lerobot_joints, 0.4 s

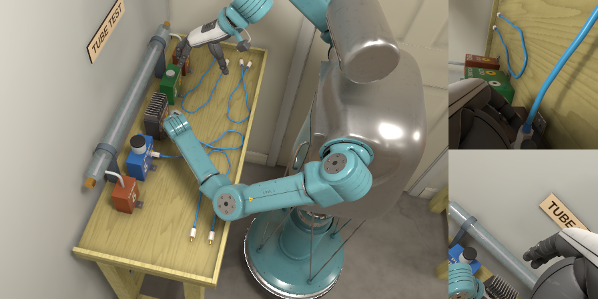R joints 132 8 -84 90 -91 96 -98, 443 32 417, 0 0 -100, 100 0 0, 96, tips 15 -12 123, 21 106 124, 4 106 125. L joints 54 9 -52 73 54 -53 -63, 590 -29 33, 54 -4 -84, 7 100 0, 3, tips 19 -34 106, 18 -58 108, 7 -45 63. Torso joints 328. Base. Camera 267 761 1108, 8 -57 -81, -98 -21 5
{"right_j1.pos": 132.4, "right_j2.pos": 7.7, "right_j3.pos": -83.8, "right_j4.pos": 89.6, "right_j5.pos": -91.0, "right_j6.pos": 96.1, "right_j7.pos": -98.2, "right_grip.pos": 100, "right_thumb_x.pos": 15.0, "right_thumb_y.pos": -12.0, "right_thumb_z.pos": 123.1, "right_index_x.pos": 21.2, "right_index_y.pos": 105.6, "right_index_z.pos": 124.3, "right_middle_x.pos": 4.0, "right_middle_y.pos": 106.3, "right_middle_z.pos": 125.3, "left_j1.pos": 54.5, "left_j2.pos": 9.2, "left_j3.pos": -52.1, "left_j4.pos": 73.3, "left_j5.pos": 53.5, "left_j6.pos": -53.2, "left_j7.pos": -62.8, "left_grip.pos": 3, "left_thumb_x.pos": 19.4, "left_thumb_y.pos": -33.5, "left_thumb_z.pos": 106.1, "left_index_x.pos": 18.3, "left_index_y.pos": -58.1, "left_index_z.pos": 108.0, "left_middle_x.pos": 6.6, "left_middle_y.pos": -45.2, "left_middle_z.pos": 62.5, "t1.pos": 327.8, "forward.pos": 0.0, "left.pos": 0.0, "turn_left.pos": 0.0}

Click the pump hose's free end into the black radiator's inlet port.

{"right_j1.pos": 132.3, "right_j2.pos": 7.5, "right_j3.pos": -83.8, "right_j4.pos": 89.5, "right_j5.pos": -91.0, "right_j6.pos": 96.1, "right_j7.pos": -98.2, "right_grip.pos": 100, "right_thumb_x.pos": 15.0, "right_thumb_y.pos": -12.0, "right_thumb_z.pos": 123.1, "right_index_x.pos": 21.2, "right_index_y.pos": 105.6, "right_index_z.pos": 124.3, "right_middle_x.pos": 4.0, "right_middle_y.pos": 106.3, "right_middle_z.pos": 125.3, "left_j1.pos": 57.1, "left_j2.pos": 8.1, "left_j3.pos": -51.5, "left_j4.pos": 67.4, "left_j5.pos": 59.4, "left_j6.pos": -53.3, "left_j7.pos": -71.0, "left_grip.pos": 0, "left_thumb_x.pos": 18.5, "left_thumb_y.pos": -46.1, "left_thumb_z.pos": 99.4, "left_index_x.pos": 21.3, "left_index_y.pos": -44.6, "left_index_z.pos": 99.2, "left_middle_x.pos": 6.6, "left_middle_y.pos": -44.4, "left_middle_z.pos": 63.1, "t1.pos": 327.9, "forward.pos": 0.2, "left.pos": 0.0, "turn_left.pos": 0.0}
